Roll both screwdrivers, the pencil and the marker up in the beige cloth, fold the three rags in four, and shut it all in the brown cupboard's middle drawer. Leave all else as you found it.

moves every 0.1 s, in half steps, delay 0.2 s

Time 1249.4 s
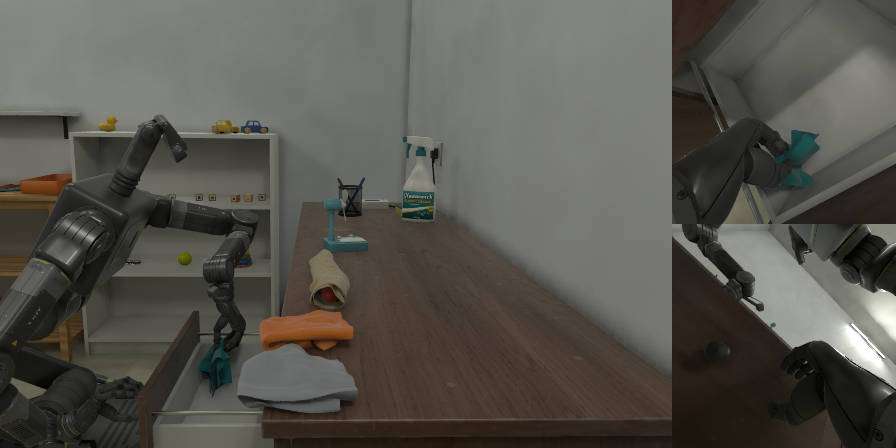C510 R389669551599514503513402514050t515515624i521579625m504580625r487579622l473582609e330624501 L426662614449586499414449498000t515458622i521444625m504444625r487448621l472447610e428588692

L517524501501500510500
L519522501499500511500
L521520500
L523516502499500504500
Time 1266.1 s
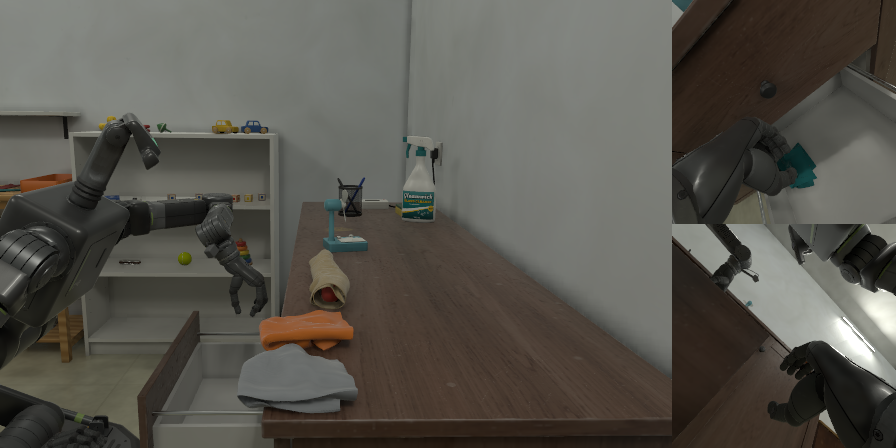C510 R387668497599514500514402514050t515515624i521579625m504580625r487579622l473582609e327624448 L448623589489599499401489500022t515472624i521434625m504434625r488434622l472433610e414569668

hold
hold
R507496496 L499496504
R516494491501500502500 L498496509
R532490482501500504500 L498492515
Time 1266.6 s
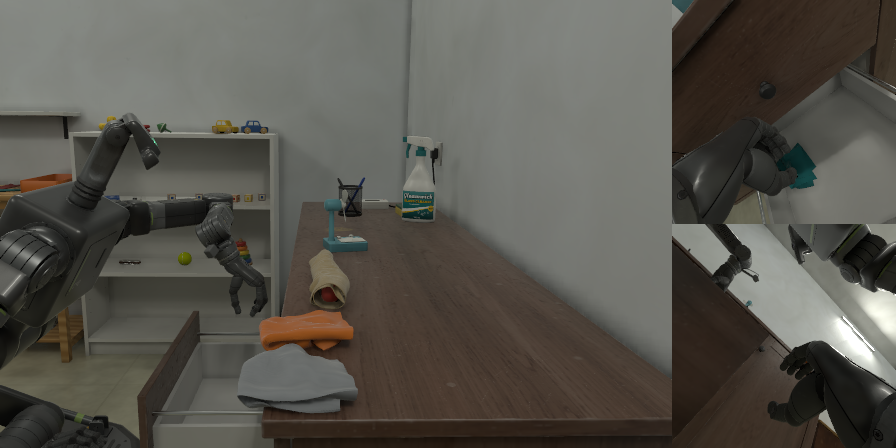C510 R388668496599514500514402514050t515515624i521579625m504580625r487579622l473582609e327624447 L448623589489599500401489500022t515472624i521434625m504434625r488434622l472433610e414569668

R547488476502500506500 L498492521
R563484467502500506500 L498488530500498500500
R572482463504498507500 L499488534
R576480460504498507500 L500486535
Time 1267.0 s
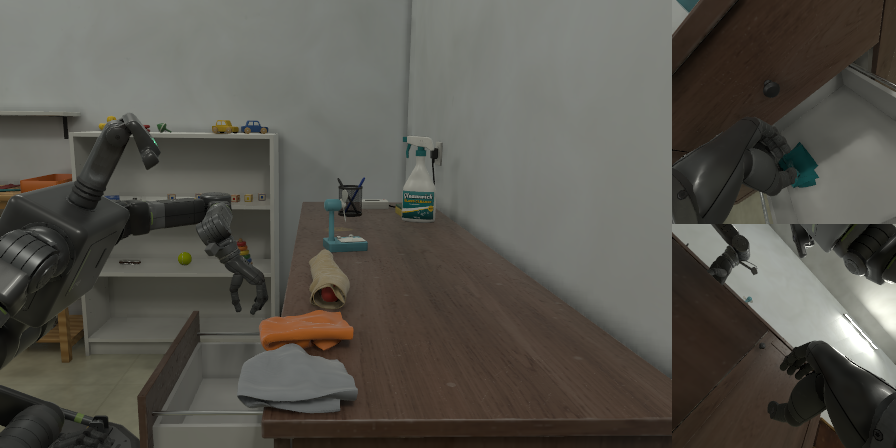C510 R396667492598517500517402513050t515515624i521579625m504580625r487579622l473582609e330621443 L448622593489599499401489499022t515472624i521434625m504434625r488434622l472433610e410568671

R578480459502498508500 L500486535
R577478457502500508500 L498486536499498498500
R576478460502500508500 L498486536
R569470459504500507500 L498488536
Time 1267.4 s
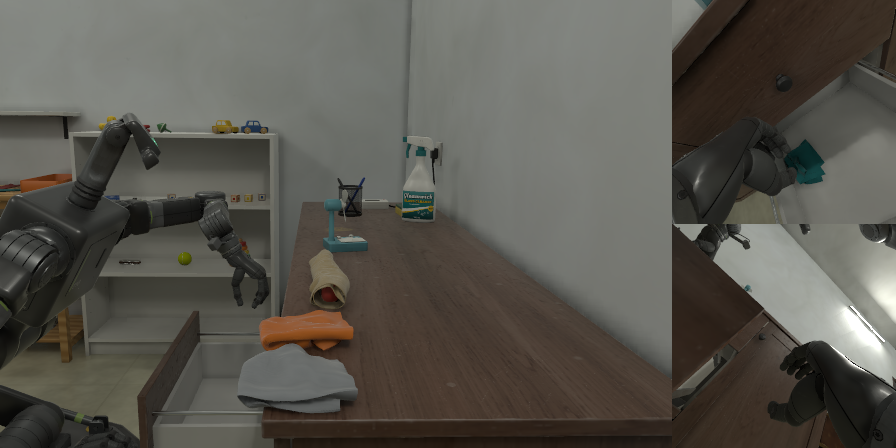C510 R411663484597522502522403511050t515515624i521579625m504580625r487579622l473582609e337616436 L448620600489599499401489498022t515472624i521434625m504434625r488434622l472433610e404568676

R566462460503500510500 L498486536
R557448459503500510500 L495486535
R551440458503502512500 L495486533
R545434460503502512500 L495486533e470490517
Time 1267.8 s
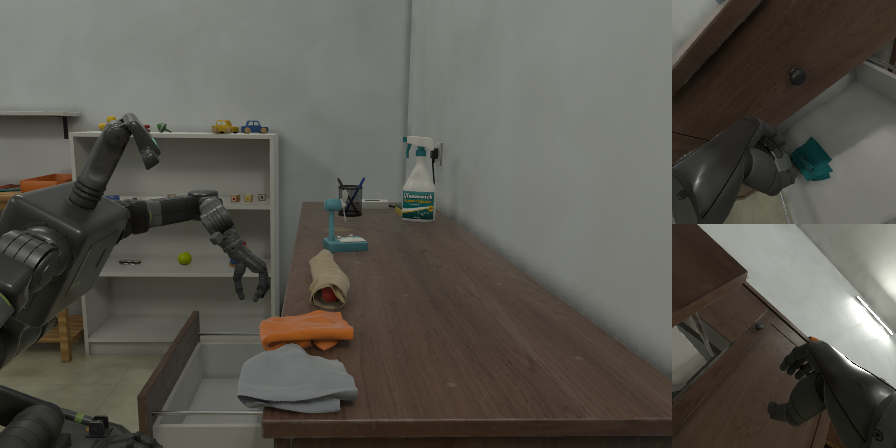C510 R423658477596528503527404509050t515515624i521579625m504580625r487579622l473582609e344609430 L448618606490599499401490498022t515472624i521434625m504434625r488434622l472433610e398567681

R545432460503502512500 L495486535
R545430460503502510500 L495486535
R545430460503502510500 L495488535
R545430462503502512500 L495488535
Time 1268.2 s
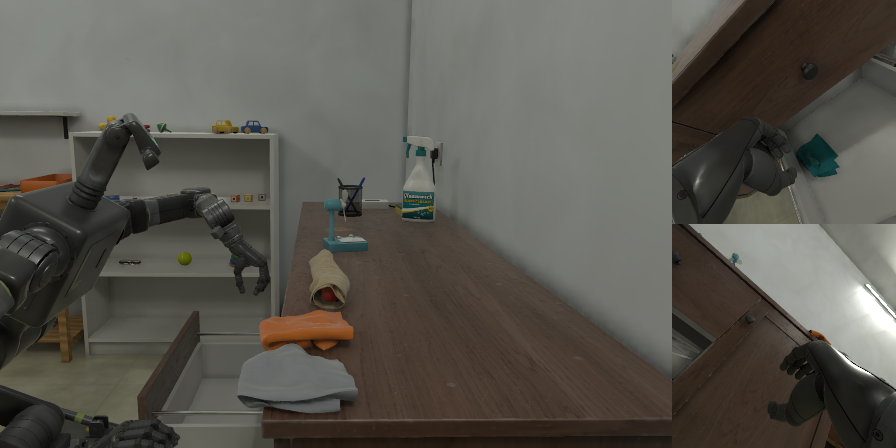C510 R433645468593536502536407506050t515515624i521579625m504580625r487579622l473582609e351593422 L447615613490599499401490498022t515472624i521434625m504434625r488434622l472433610e391566685

R547432462503502512500 L495488535
R547432460503502512500 L495486535
R547430460503502510500 L495486535
R545428460503502510500 L493486535
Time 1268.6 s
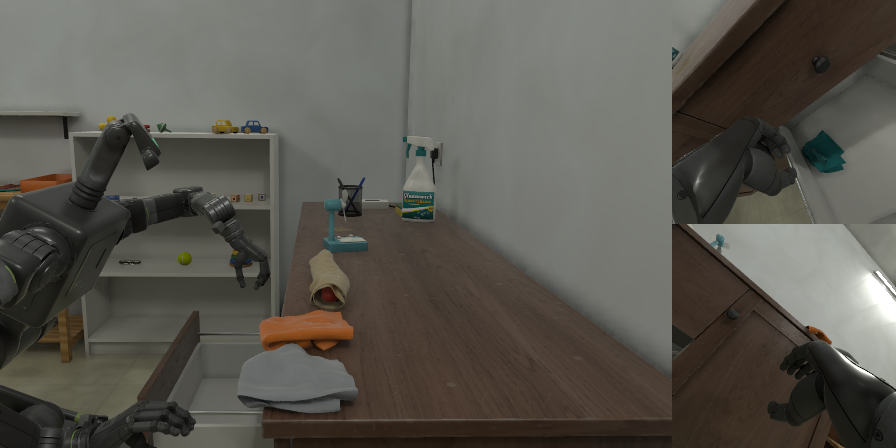C510 R443632461590543503543410504050t515515624i521579625m504580625r487579622l473582609e361574418 L446613620490599499401490498022t515472624i521434625m504434625r488434622l472433610e385566688

R543430463503502510500 L493486535
R540428464501502510500 L495486535
R535422469501500510500 L496488537
R530416475499500511500 L494488537
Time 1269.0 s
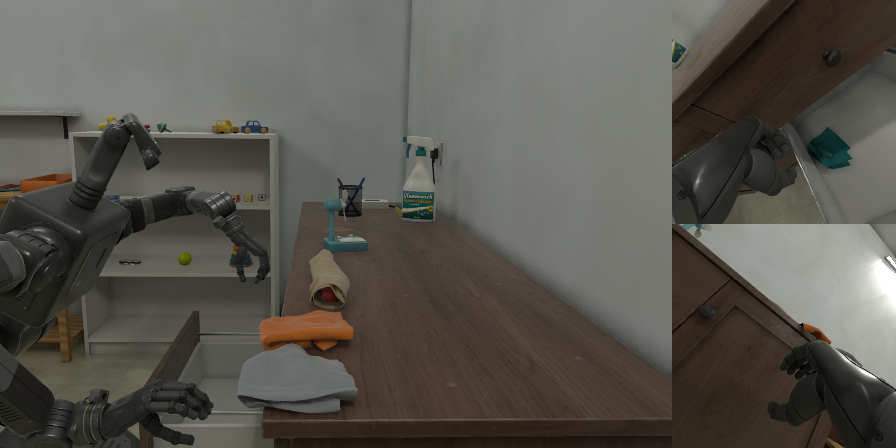C510 R450621454587548503548413502050t515515624i521579625m504580625r487579622l473582609e371551421 L445611625490599499401490498022t515472624i521434625m504434625r488434622l472433610e378566690

R527414480499500511500 L494490537
R526414480499500511500e484402544 L494488537
R526412480499498511500e457418537 L494488537
R524412481501498510500e435438527 L494488537
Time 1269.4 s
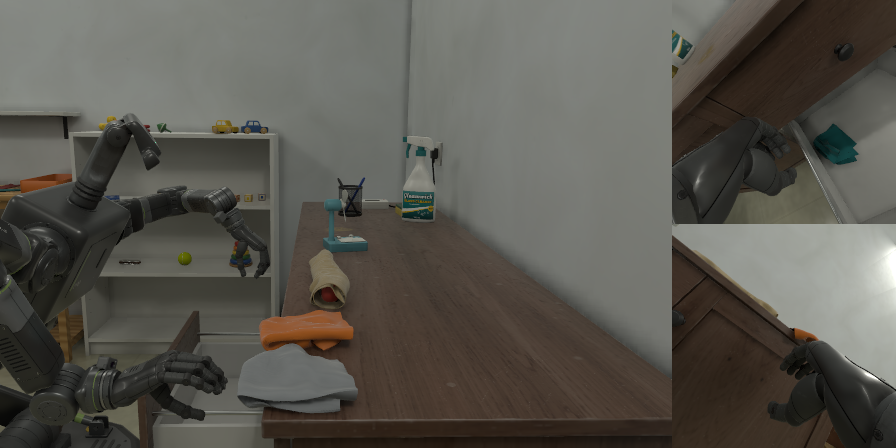C510 R457604449583556503556417502050t515515624i521579625m504580625r487579622l473582609e373529430 L445609633490599499401490498022t515472624i521434625m504434625r488434622l472433610e371567692

R525412478501498510500e414466512 L494488537
R525414478499498511500e399498496 L494490537
R525414478499498511500e401520487 L493490535
R520420482499498511500e421526487 L495490533
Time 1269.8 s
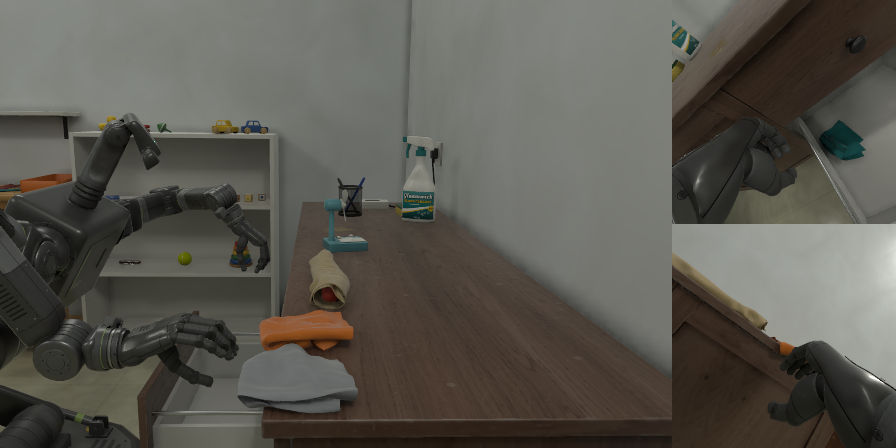C510 R461590445579561504561421503050t515515624i521579625m504580625r487579622l473582609e358521433 L444608640490599499401490498022t515472624i521434625m504434625r488434622l472433610e365567693

R518430484500500508500e447524490 L496490528
R514450490500500506500e471518494 L498492521
R509468493e486512496 L498496513
hold
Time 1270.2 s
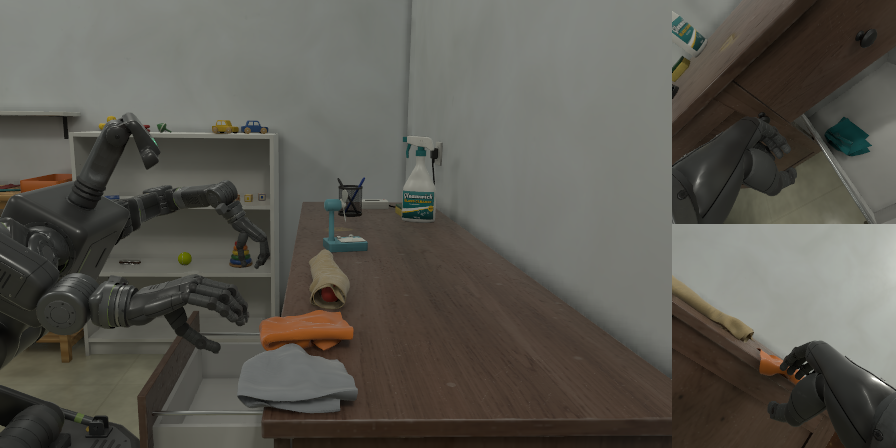C510 R466575442575566505566425504050t515515624i521579625m504580625r487579622l473582609e346526431 L443606646490599499401490498022t515472624i521434625m504434625r488434622l472433610e361567693

R499490498
hold
L498498501
hold
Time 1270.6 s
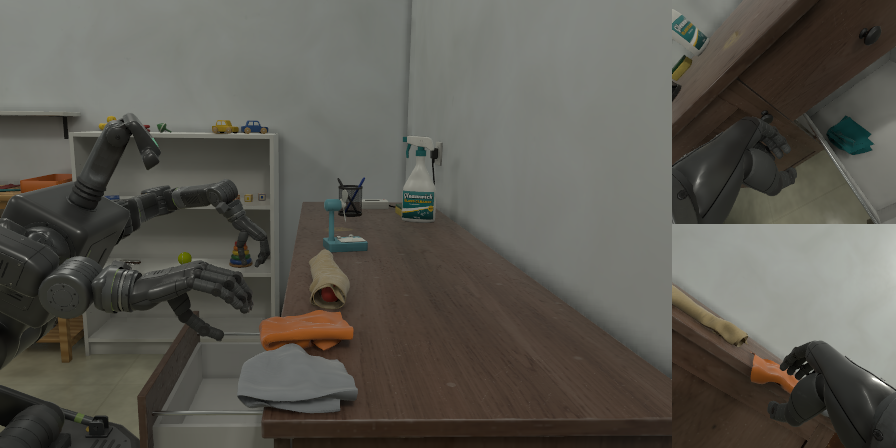C510 R467573441574567505567425504050t515515624i521579625m504580625r487579622l473582609e345526431 L443606647490599499401490498022t515472624i521434625m504434625r488434622l472433610e360567693

hold
R502500499e502510493
R506502500e505518488
R512502499500498500500e510524485
R518502499e514524484
R522502498e518526484
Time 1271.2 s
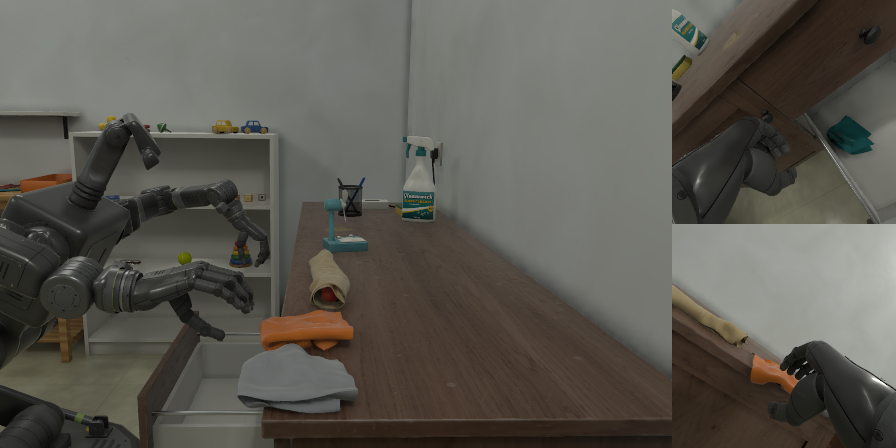C510 R467573441574567505567426504050t515515624i521579625m504580625r487579622l473582609e345529429 L443606647490599499401490498022t515472624i521434625m504434625r488434622l472433610e360567693

R525504499500498500500e520528484
R524504497e520526484
R524502497e523524485
R523502500500498500500e523522487
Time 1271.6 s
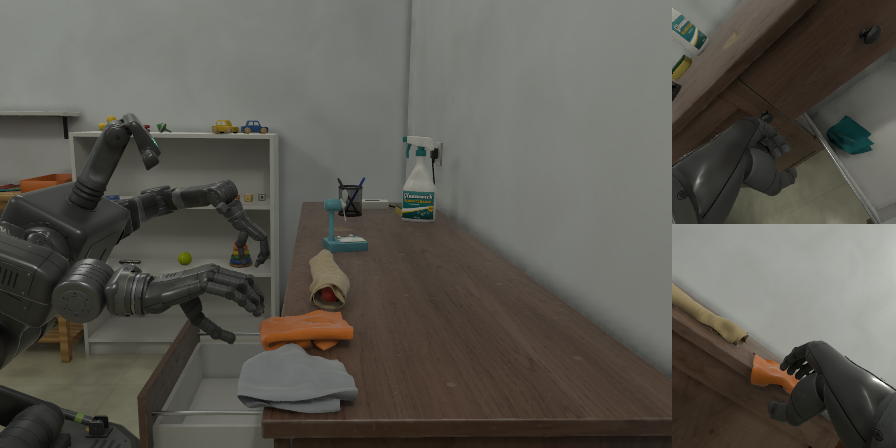C510 R472574441574567506567426505050t515515624i521579625m504580625r487579622l473582609e349534426 L443606647490599499401490498022t515472624i521434625m504434625r488434622l472433610e360567693

R523502502e524522489
R525502501e524520491
R525500501e524518491
R523500500e525516493
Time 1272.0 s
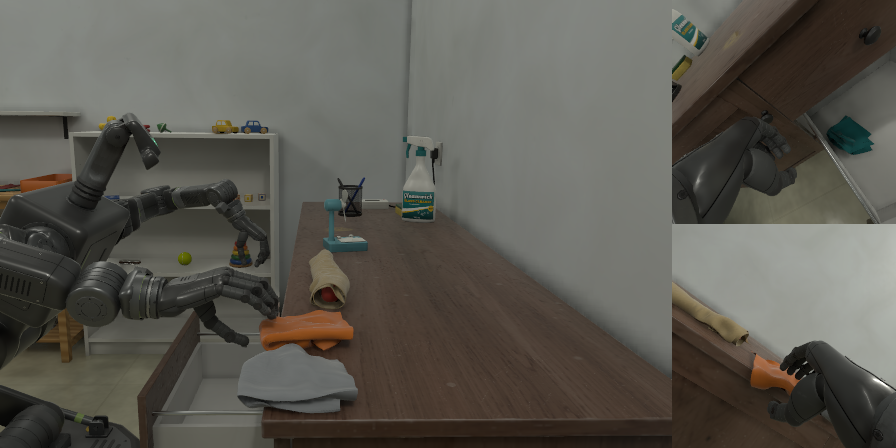C510 R478575441574567506567426506050t515515624i521579625m504580625r487579622l473582609e353538424 L443606647490599499401490498022t515472624i521434625m504434625r488434622l472433610e360567693

R521502500e523516493
R516508499e519518493
R511512501e514522492
R504514501e508522491
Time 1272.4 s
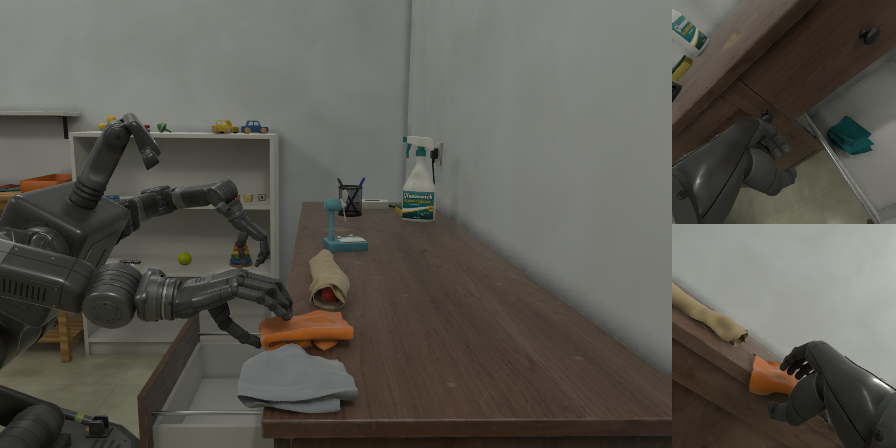C510 R482576441574567506567426506050t515515624i521579625m504580625r487579622l473582609e357541423 L443606647490599499401490498022t515472624i521434625m504434625r488434622l472433610e360567693

R498512501e502520493
R498510501e503518495
R498504501e501514496
Re501508498
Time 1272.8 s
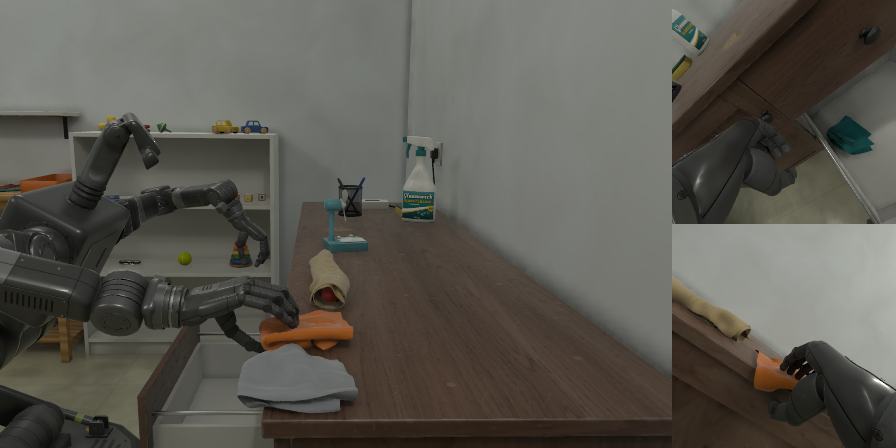C510 R483579441574567506567426506050t515515624i521579625m504580625r487579622l473582609e358545421 L443606647490599499401490498022t515472624i521434625m504434625r488434622l472433610e360567693

hold
hold
hold
hold
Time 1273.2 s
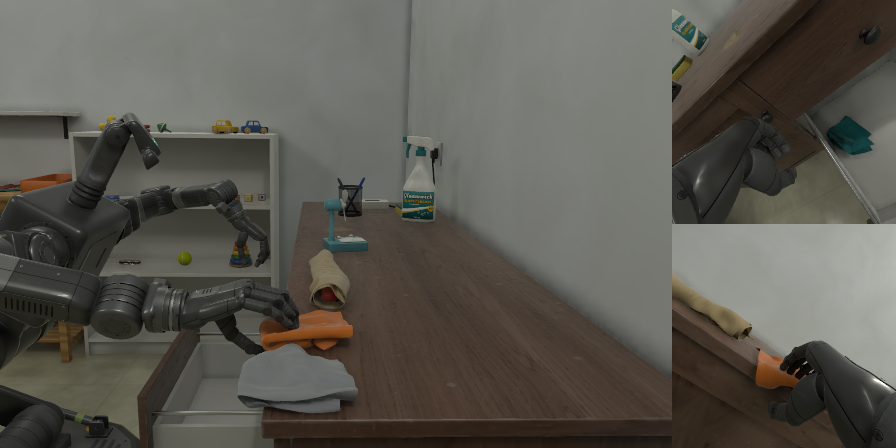C510 R483580441574567506567426506050t515515624i521579625m504580625r487579622l473582609e358546421 L443606647490599499401490498022t515472624i521434625m504434625r488434622l472433610e360567693

hold
hold
R496498501
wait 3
R498494501t500505500i500495500m500495500r500495500l500494500
R496492499
R496492499i500495500r500494500l500494500
R496492499t500504500i500495500m500495500r500494500l500494500
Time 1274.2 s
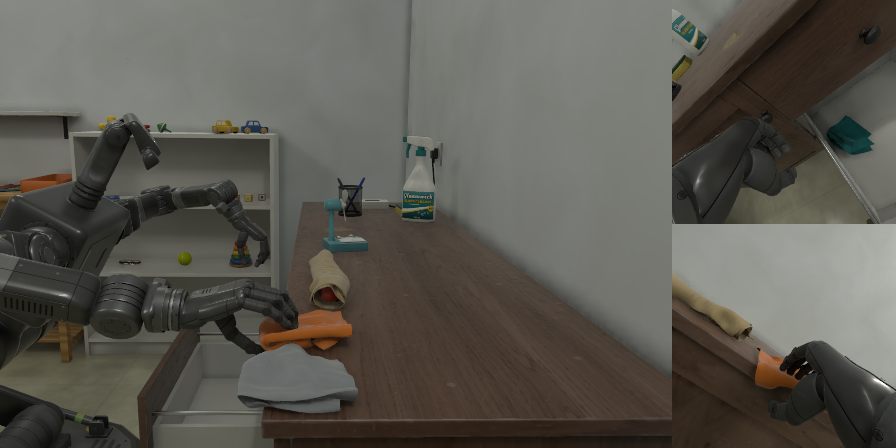C510 R483579441574567506567426506042t515519624i521575625m504576625r487575622l473577609e357545421 L443606647490599499401490498022t515472624i521434625m504434625r488434622l472433610e360567693

R498492501t500504500i500495500r500494500l500495500
R498490501i500495500m500495500r500494500l500495500
Rt500504500i500495500m500495500r500494500l500495500
R496492499t500504500i500495500r500494500l500495500
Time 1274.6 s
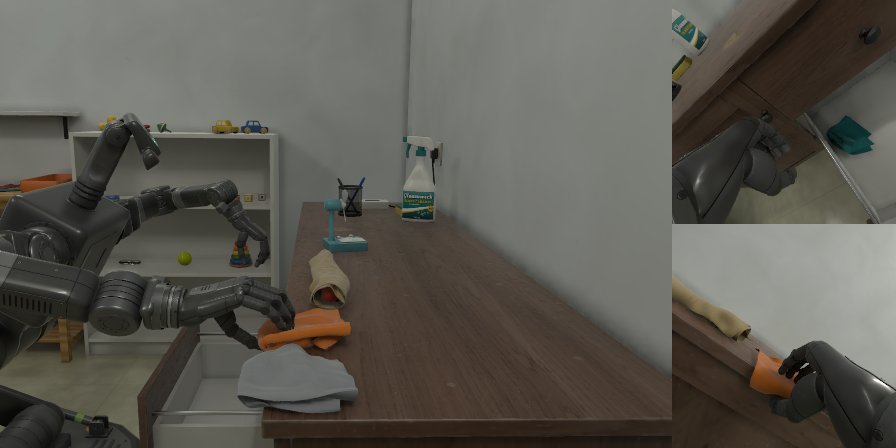C510 R483578441574567506567426506032t515522624i521569625m504571625r487568622l473570609e357544421 L443606647490599499401490498022t515472624i521434625m504434625r488434622l472433610e360567693

R496492499500502500500t500504500i500495500m500495500r500494500l500495500
R496492499t500504500i500495500m500495500r500494500l500495500
R498492501t500505500i500495500r500494500l500495500
R498492501t500505500i500495500m500495500r500494499l500495500
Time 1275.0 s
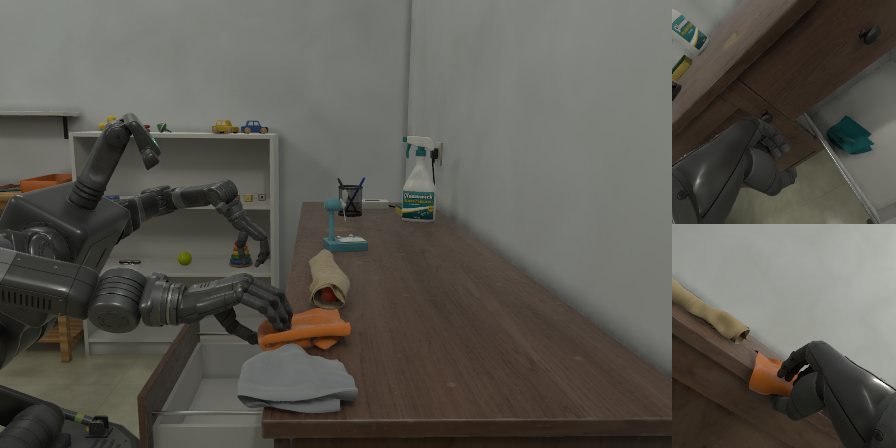C510 R483577441574567506567426505023t515526624i521564625m504565625r487561622l473565609e357543422 L443606647490599499401490498022t515472624i521434625m504434625r488434622l472433610e360567693

R498492499t500505500i500495500m500495500r500494499l500495500
R496492499t500505500i500494500m500495500r500494500l500495500
R496492499t500505500i500494500m500495500r501495500l500495500
R496492501t500505500i500494500m500495500r501495500l500495500
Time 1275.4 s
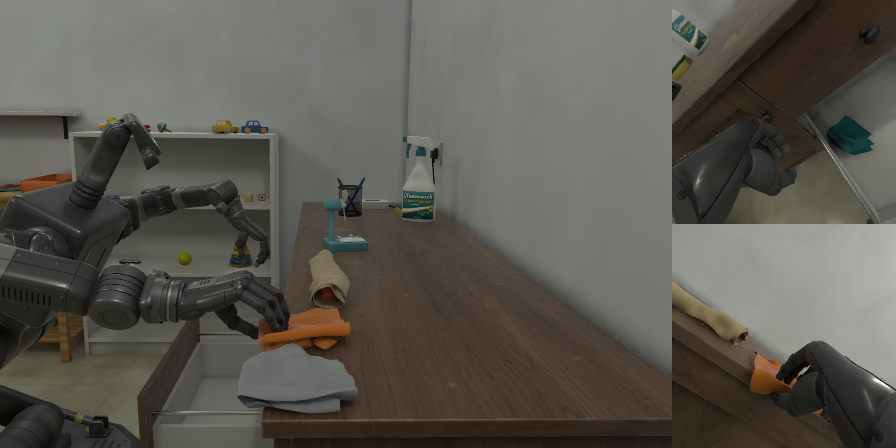C510 R482576441574567506567426505011t515532624i521558626m504560625r487554622l472559609e357542422 L443606647490599499401490498022t515472624i521434625m504434625r488434622l472433610e360567693

R498492501t500505500i500494500m500495500r500494500l500495500
R498492501t500505500i500493499m500495500r500496500l500495500
R498494499t500506500i500493498m500495500l500495500
Rt500508499m500494499
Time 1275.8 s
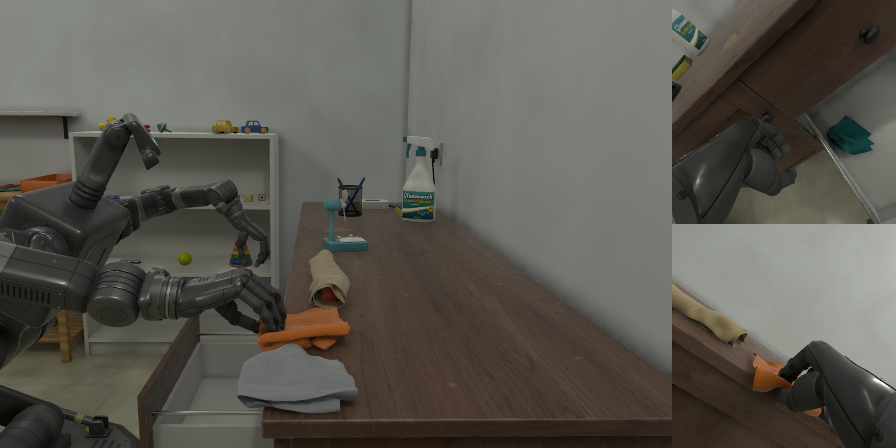C510 R482575441574567506567426505003t515536625i521553626m504554626r487548622l472552609e356541422 L443606647490599499401490498022t515472624i521434625m504434625r488434622l472433610e360567693

Rt500504499i500497499m500494499
Rt500511497i500495498m500497498
Rt501519494i499491497m500496498
Rt502527490i499487495m501494496
Rt502528489
Ri498486494
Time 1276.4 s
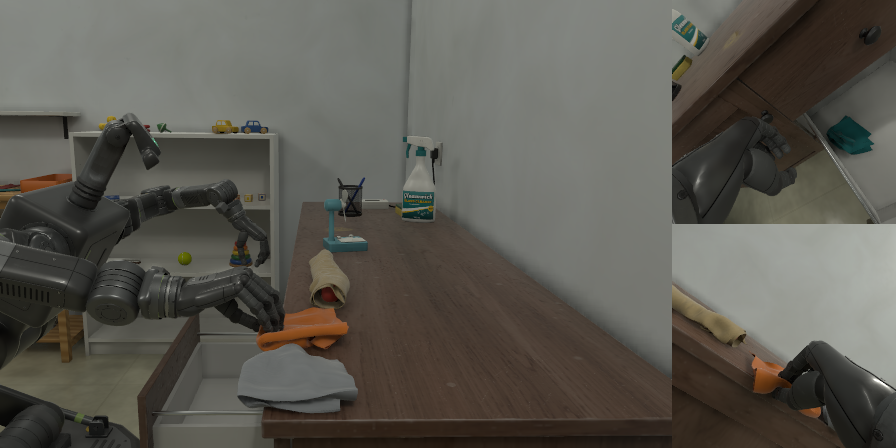C510 R482575441574567506567426505001t515535626i522551626m504552626r488547622l472549609e356541422 L443606647490599499401490498022t515472624i521434625m504434625r488434622l472433610e360567693

hold
Rm500492496
Rt501527490
hold
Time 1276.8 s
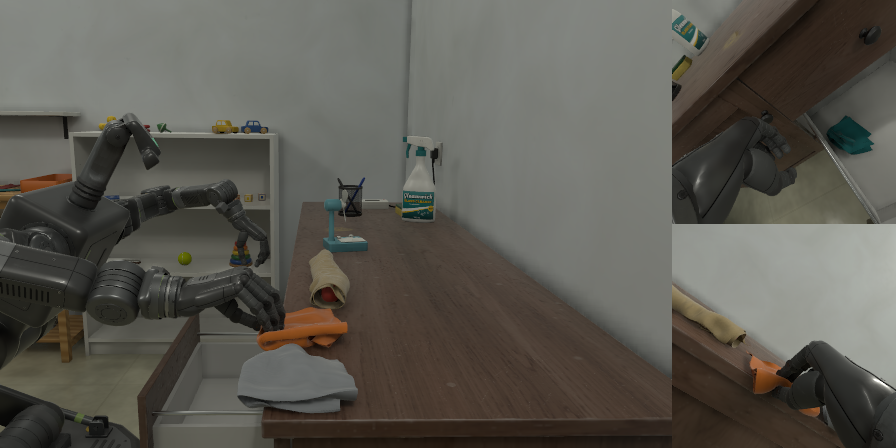C510 R482575441574567506567426505000t517536626i526550626m504553626r488547622l472549609e356541422 L443606647490599499401490498022t515472624i521434625m504434625r488434622l472433610e360567693

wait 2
Re498516494
Re495526491
Re497530490
Re498526492
Re498524494
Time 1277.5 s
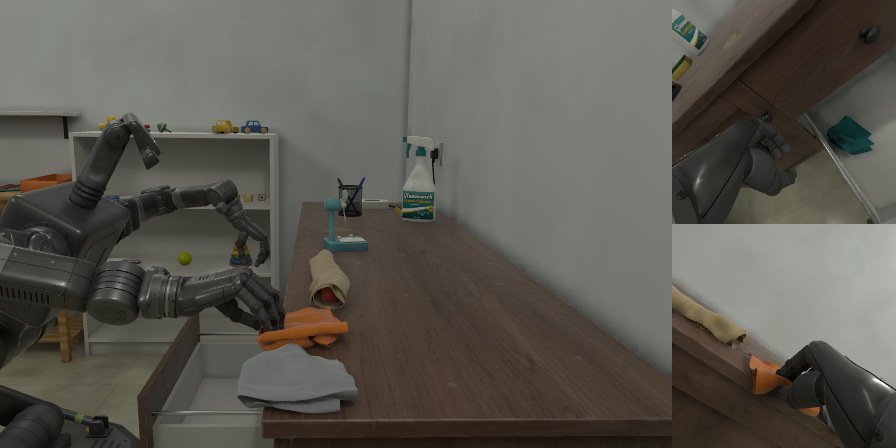C510 R482575441574567506567426505000t517536626i526550626m504553626r488547622l472549609e355545421 L443606647490599499401490498022t515472624i521434625m504434625r488434622l472433610e360567693

Re498524494
hold
Re498520494
hold
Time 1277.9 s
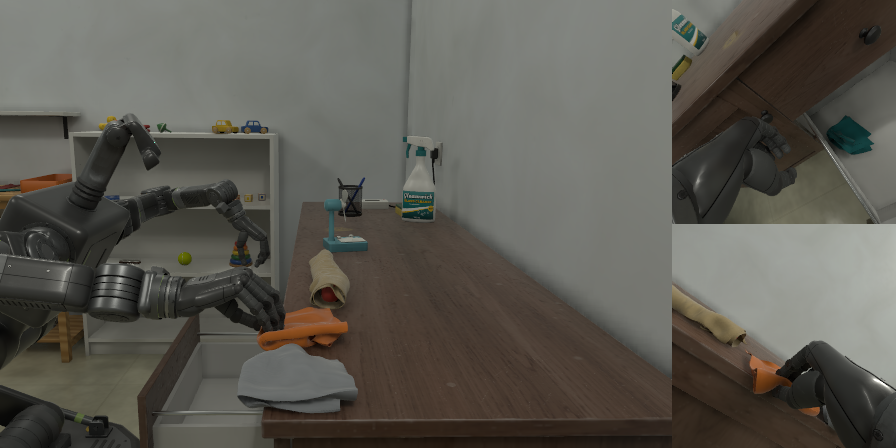C510 R482575441574567506567426505000t517536626i526550626m504553626r488547622l472549609e355549420 L443606647490599499401490498022t515472624i521434625m504434625r488434622l472433610e360567693

Re498524494
hold
Re501524496
hold
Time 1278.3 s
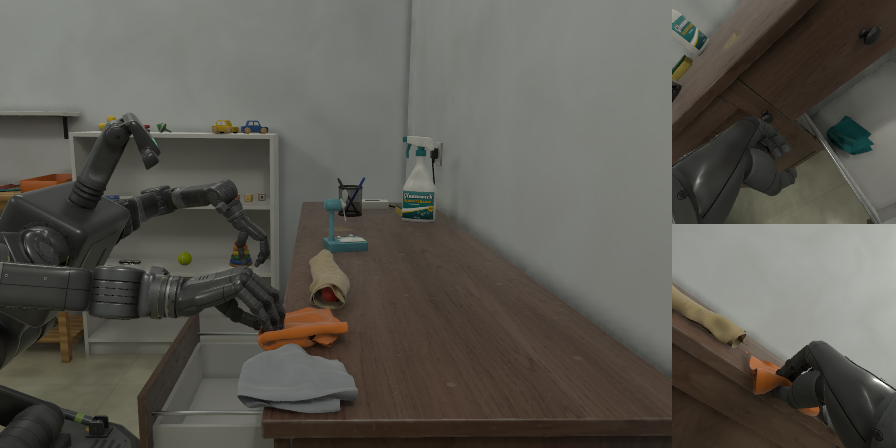C510 R482575441574567506567426505000t517536626i526550626m504553626r488547622l472549609e355553419 L443606647490599499401490498022t515472624i521434625m504434625r488434622l472433610e360567693

Re501524496
hold
Re499522496
hold
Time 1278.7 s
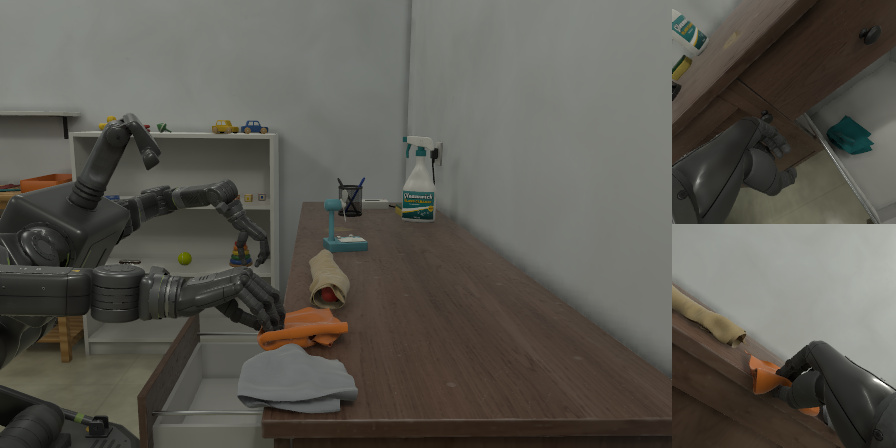C510 R482575441574567506567426505000t517536626i526550626m504553626r488547622l472549609e354556419 L443606647490599499401490498022t515472624i521434625m504434625r488434622l472433610e360567693

Re503526497
hold
Re503526497
hold
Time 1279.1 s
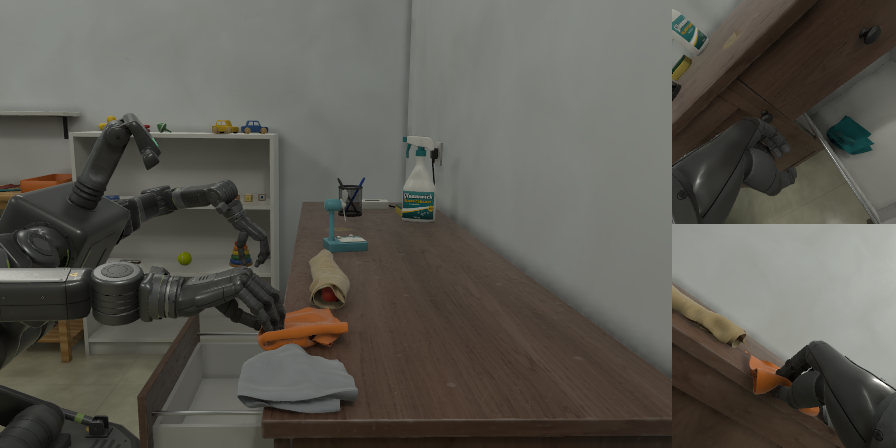C510 R482575441574567506567426505000t517536626i526550626m504553626r488547622l472549609e354560418 L443606647490599499401490498022t515472624i521434625m504434625r488434622l472433610e360567693

Re501520498
hold
Re501520498
hold
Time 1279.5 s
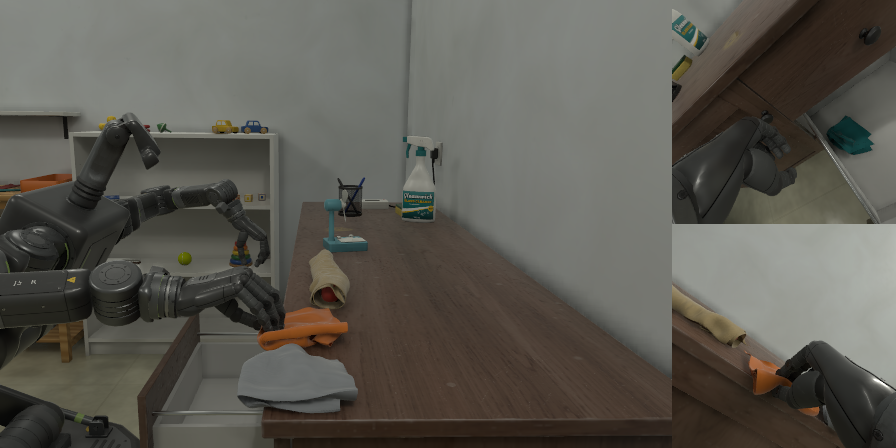C510 R482575441574567506567426505000t517536626i526550626m504553626r488547622l472549609e354563418 L443606647490599499401490498022t515472624i521434625m504434625r488434622l472433610e360567693

Re506516498
hold
Re505518496
hold
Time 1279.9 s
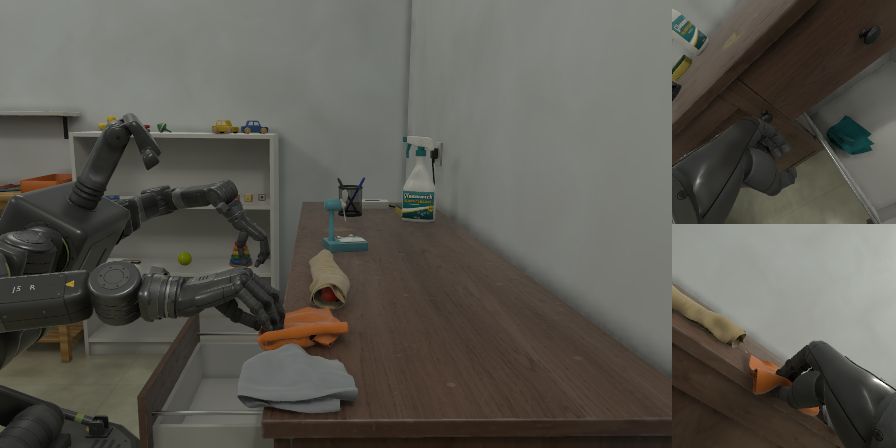C510 R482575441574567506567426505000t517536626i526550626m504553626r488547622l472549609e354566418 L443606647490599499401490498022t515472624i521434625m504434625r488434622l472433610e360567693

R498496501e503516497
R500492500498500501500e506508498
R502482501499502502500
R506466500499502504500
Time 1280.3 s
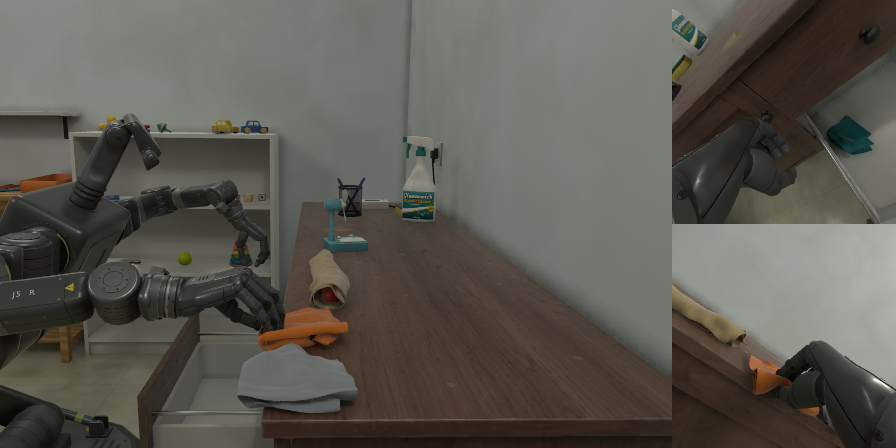C510 R482574441574567506567426505000t517536626i526550626m504553626r488547622l472549609e355568418 L443606647490599499401490498022t515472624i521434625m504434625r488434622l472433610e360567693

R511450501498502509500
R515438502499502513500
R520430505499502517500
R522426504498504521500
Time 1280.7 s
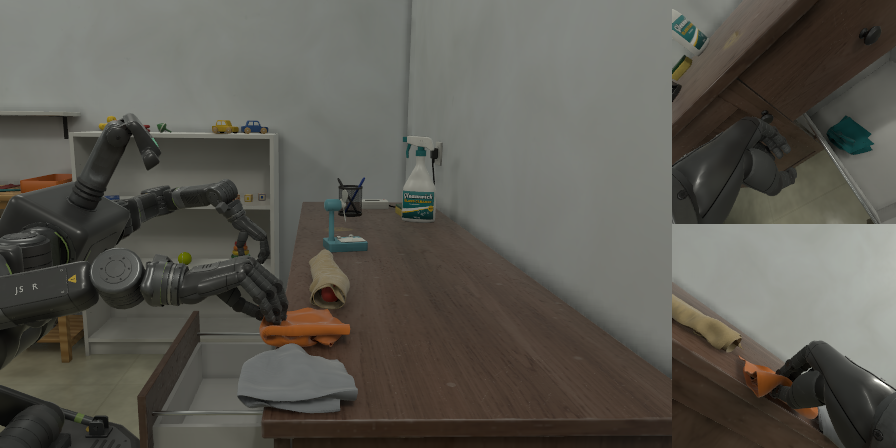C510 R484567441570571504571430505000t517537626i526550626m504553626r488547622l472549609e359567418 L443606647490599499401490498022t515472624i521434625m504434625r488434622l472433610e360567693

R522424504499504525500
R518428505499504527500e585472513
R515434508499504527500
R502444514497504526500
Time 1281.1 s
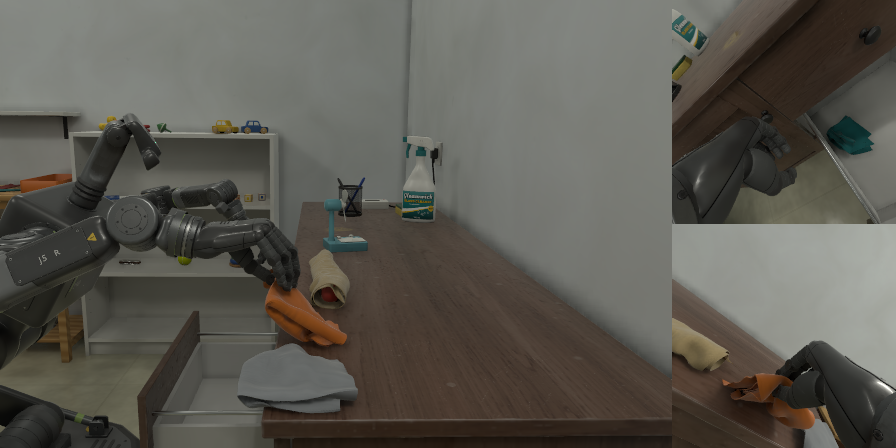C510 R489554442558582503581442503000t516537626i526550626m504553626r488547622l472549609e374565420 L443606647490599499401490498022t515472624i521434625m504434625r488434622l472433610e360567693

R489458520498502523500
R470472525499502517500
R455484532499502513500
R446494536499502513500
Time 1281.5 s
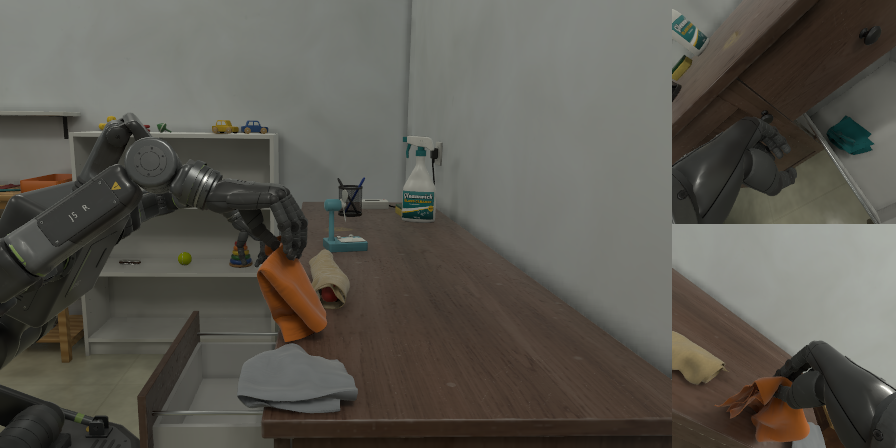C510 R488546444546589501589454503000t516537626i526550626m504553626r488547622l472549609e383559423 L443606647490599499401490498022t515472624i521434625m504434625r488434622l472433610e360567693

R442498537499500513500
R441500540499500513500
R441500540499500513500
R441500540499500513500
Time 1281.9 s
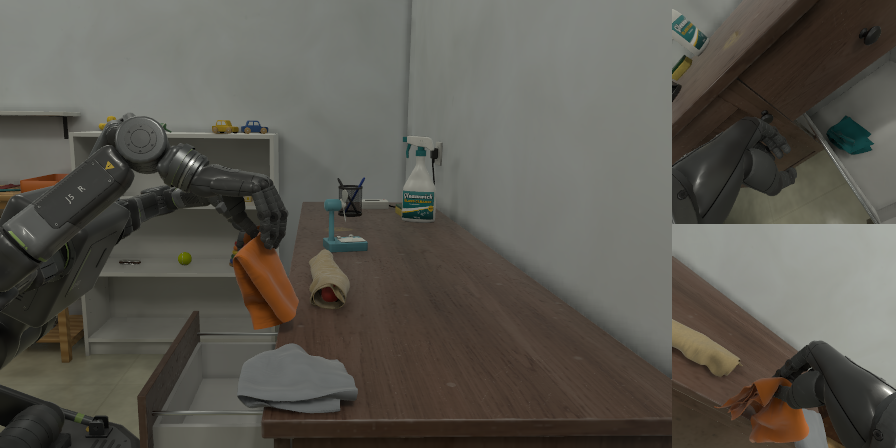C510 R476545452538593500593462502000t516537626i526550626m504553626r488547622l472549609e381559422 L443606647490599499401490498022t515472624i521434625m504434625r488434622l472433610e360567693

R443500539499500513500
R445504541500500515500
R450508543500498515500i494487495
R460514549501498510500e501490504
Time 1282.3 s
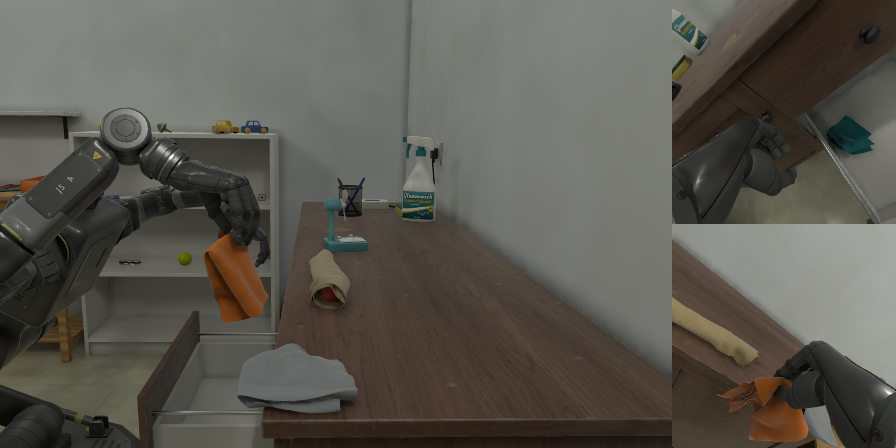C510 R465546460530596500595470502000t516537626i526550626m504553626r488547622l472549609e380558422 L443606647490599499401490498022t515472624i521434625m504434625r488434622l472433610e360567693

R467520553500500508500
R475526557500500508500
R479528558500500508500
R482532559500500508500
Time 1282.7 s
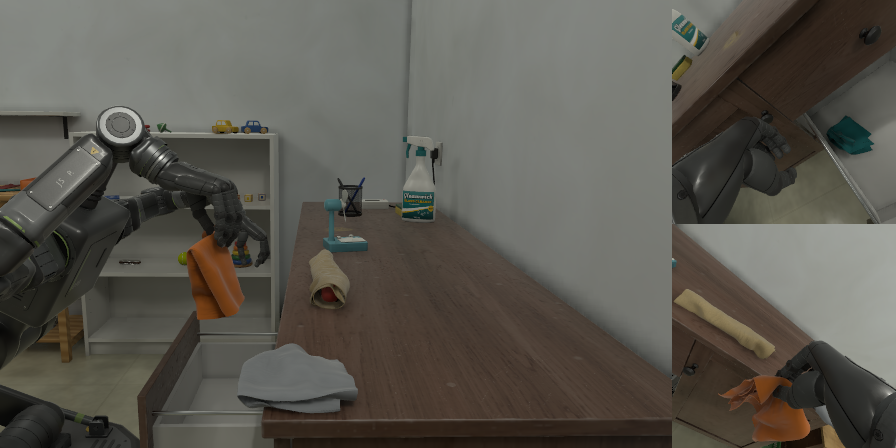C510 R458550470524597500597476502000t516537626i524550626m504553626r488547622l472549609e381557422 L443606647490599499401490498022t515472624i521434625m504434625r488434622l472433610e360567693

R482532561500500508500
R482532561500500508500
R484532561500500508500
R482532559500500506500e529490515
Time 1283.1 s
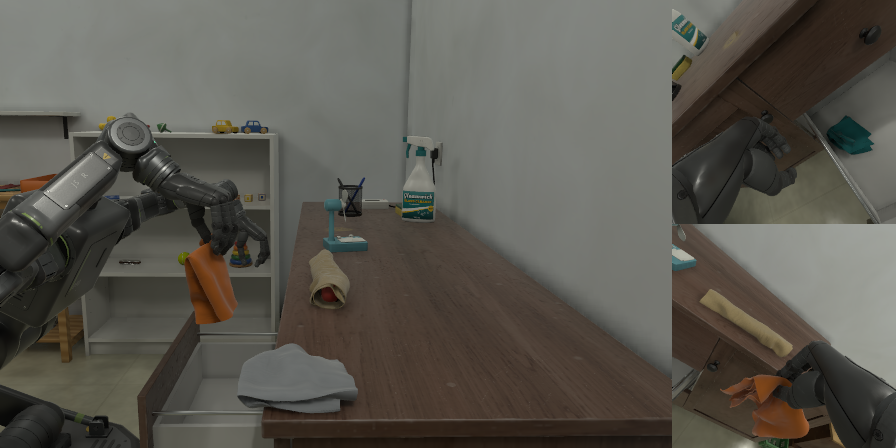C510 R455556480519598500598481502000t516537626i524550626m504553626r488547622l472549609e386556424 L443606647490599499401490498022t515472624i521434625m504434625r488434622l472433610e360567693

R482532559500500506500e527484515
R482530559500500506500e527480515
R484530559500500508500e535482519
R482532561500498508500e540486522
